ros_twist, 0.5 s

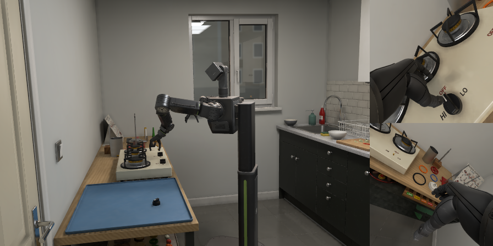R 423 -398 256, -1 0 -100, 97 25 -1, 81, tips 13 -11 103, 18 89 104, 3 90 105, -10 91 102, -23 86 87. L 528 116 125, 2 3 -100, -95 -30 -3, 31, tips 13 -9 105, 13 -69 106, 5 -37 62, -8 -34 55, -18 -32 49. Base. Camera -457 2084 609, 35 -93 -14, -94 -35 -3

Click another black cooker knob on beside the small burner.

right_twist: {linear: {x: 0.000, y: 0.000, z: 0.000}, angular: {x: 0.00, y: 0.00, z: 0.00}}
right_gripper: {position: 0.081}
right_thumb: {thumb_x: 0.000, thumb_y: 0.000, thumb_z: 0.000}
right_index: {index_x: 0.000, index_y: 0.000, index_z: 0.000}
right_middle: {middle_x: 0.000, middle_y: 0.000, middle_z: 0.000}
right_ring: {ring_x: 0.000, ring_y: 0.000, ring_z: 0.000}
right_little: {little_x: 0.000, little_y: 0.000, little_z: 0.000}
left_twist: {linear: {x: -0.001, y: -0.004, z: -0.022}, angular: {x: -0.01, y: 0.01, z: 0.02}}
left_gripper: {position: 0.031}
left_thumb: {thumb_x: 0.000, thumb_y: 0.000, thumb_z: 0.000}
left_index: {index_x: 0.000, index_y: 0.000, index_z: 0.000}
left_middle: {middle_x: 0.000, middle_y: 0.000, middle_z: 0.000}
left_ring: {ring_x: 0.000, ring_y: 0.000, ring_z: 0.000}
left_little: {little_x: 0.000, little_y: 0.000, little_z: 0.000}
cmd_vel: {linear: {x: 0.000, y: 0.000}, angular: {z: 0.000}}
